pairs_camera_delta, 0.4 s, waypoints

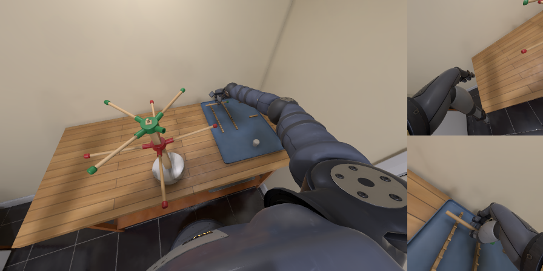R 95 -220 911, -4 50 86, -26 -84 48, 6, tips 14 36 125, 22 57 125, 4 56 124, -10 40 66, -22 39 60. L -519 132 243, 0 62 78, 42 71 -57, 96, tips 15 12 123, 21 -106 124, 4 -106 125, -13 -107 122, -28 -104 102. Base. Camera 627, 0 -62 -78

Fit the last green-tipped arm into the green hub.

R: position x=-23 y=+24 z=-135 rotation rx=-17.2 ry=+7.4 rz=+6.6 grip=-6 thumb thumb_x=+0 thumb_y=+9 thumb_z=-2 index index_x=+0 index_y=-3 index_z=-1 middle middle_x=+1 middle_y=-4 middle_z=-1 ring ring_x=+0 ring_y=+0 ring_z=+0 little little_x=+1 little_y=+0 little_z=-1 | L: position x=+0 y=+0 z=+0 | base forward=+0 left=+0 turn_left=+0.0
